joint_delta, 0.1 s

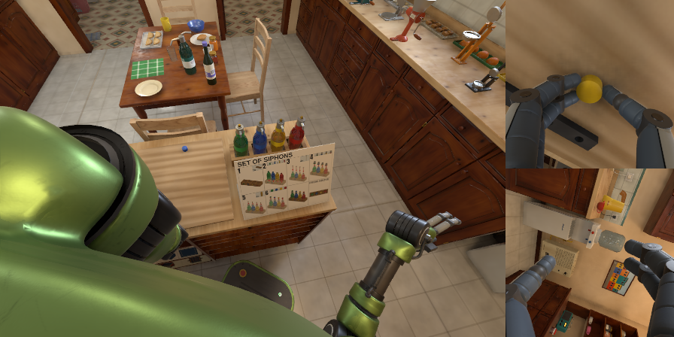R joints 9 -7 121 -34 -92 20, 513 -437 249, 64 -73 -24, 42 7 91, 80, tips 0 -49 145, 12 47 146, -12 48 146. L joints 81 11 83 33 -100 82, 195 652 30, -11 4 -99, 92 -36 -11, 24, tips 0 22 146, 12 -18 147, -12 -19 147. Torso joints 743. Base. Camera 94 32 885, 47 24 -85, 45 -89 0

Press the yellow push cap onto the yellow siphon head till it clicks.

R500500500500500500501t500499500i500500500m500501500 L500500500500500500482t500476489i500516493m500519492 B500500500
